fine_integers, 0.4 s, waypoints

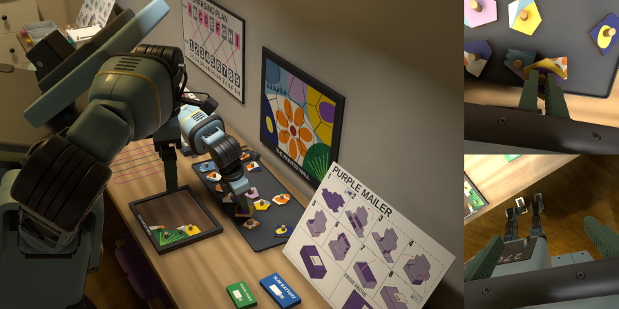R 256 -201 1294, 0 0 -100, 0 -100 0, 110. L 501 180 870, 26 5 -96, 17 -99 0, 11. Base. Camera 188 -1056 1873, 19 82 -54, 97 -22 0
25590,-20130,129358,31401,-15,62,11000,50081,17998,86993,-30789,-2566,-4148,1072,0,0,0

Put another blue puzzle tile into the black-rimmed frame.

25591,-20136,129354,31393,-14,68,11000,39964,17561,86792,-28636,-9979,-3810,693,-1,2,-1
